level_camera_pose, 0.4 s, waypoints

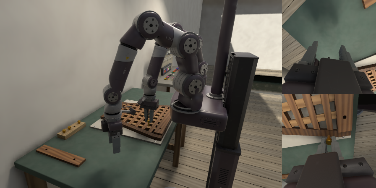R 49 454 866, 0 100 0, 93 0 -38, 17. L -106 435 603, 0 100 0, -38 0 92, 63. Base. Camera 566, 0 33 94, 100 -1 0
R512613466500600500593500462017 L474609401500600500462500592063 B500500500

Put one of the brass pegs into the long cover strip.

R512613466500600500593500462000 L474609401500600500461500592063 B441459500
